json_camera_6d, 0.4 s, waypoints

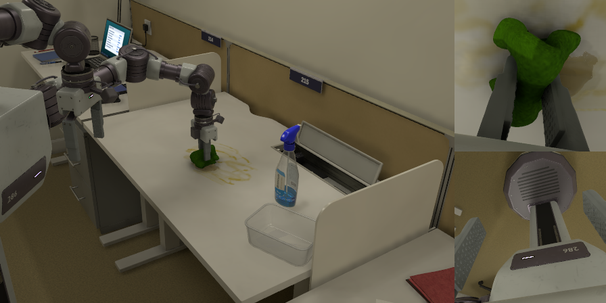R -310 -18 1076, -1 89 46, -22 45 -86, 104. L -80 25 1733, 0 89 46, 53 39 -75, 23. Camera 842, 1 -89 -46
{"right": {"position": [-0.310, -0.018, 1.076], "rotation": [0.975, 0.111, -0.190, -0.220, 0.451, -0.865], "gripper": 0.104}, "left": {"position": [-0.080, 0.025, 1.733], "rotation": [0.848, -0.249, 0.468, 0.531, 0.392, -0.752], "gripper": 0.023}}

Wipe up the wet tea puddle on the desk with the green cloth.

{"right": {"position": [-0.310, -0.019, 1.076], "rotation": [0.975, 0.110, -0.191, -0.220, 0.452, -0.865], "gripper": 0.104}, "left": {"position": [-0.107, 0.045, 1.705], "rotation": [0.848, -0.240, 0.473, 0.530, 0.401, -0.747], "gripper": 0.014}}
